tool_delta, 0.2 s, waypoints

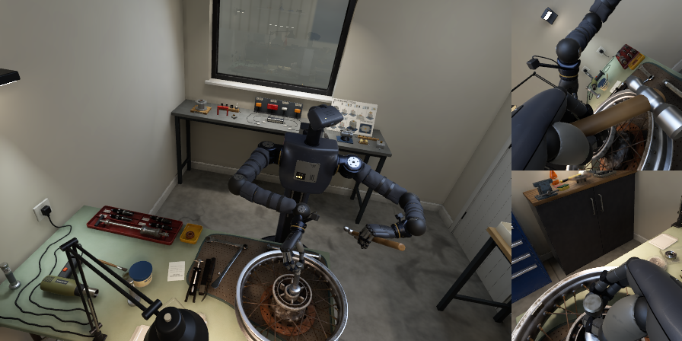R 259 886 715, 36 71 -61, -86 0 -52, 14, tips 15 32 124, 24 61 125, 5 62 125, -10 43 56, -22 42 51. L 546 865 848, -45 89 -10, 88 42 -22, 0, tips 14 -51 120, 21 -53 124, 4 -43 121, -13 -47 121, -27 -46 108. Base. Camera 1157, 6 54 84, 99 -11 0

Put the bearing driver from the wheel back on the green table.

R514496476500500500486t503531486i497485494m500486494r500501500l501499501 L501499499500501500500t509472483i497531481m502504497r500500500l499501500 B500500500
